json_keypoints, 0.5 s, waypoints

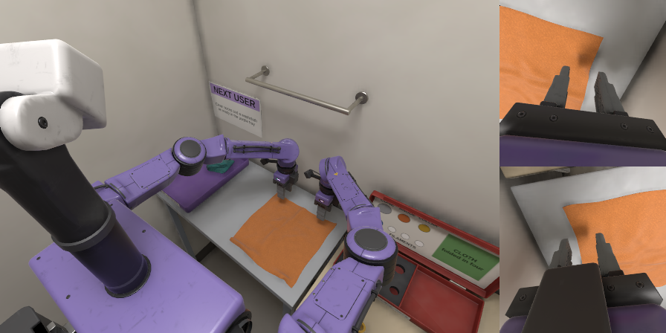R 624 -107 864, -2 0 -100, -100 5 2, 40. L 631 62 864, -2 1 -100, 100 -4 -2, 40. Base. Camera 34 -278 1638, 56 48 -68, 60 -80 -7
{"right": {"points": [626.9, -107.1, 984.4, 654.3, -108.8, 863.8, 594.5, -106.0, 865.0]}, "left": {"points": [633.7, 60.9, 984.3, 661.2, 60.7, 863.7, 601.3, 63.3, 865.0]}, "base": [0.0, 0.0, 0.000]}

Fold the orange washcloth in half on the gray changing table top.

{"right": {"points": [628.6, -106.6, 929.1, 654.2, -108.0, 808.5, 597.6, -105.8, 809.8]}, "left": {"points": [634.9, 63.1, 929.8, 660.2, 60.9, 809.2, 603.6, 63.9, 810.5]}, "base": [0.1, 0.0, 0.000]}
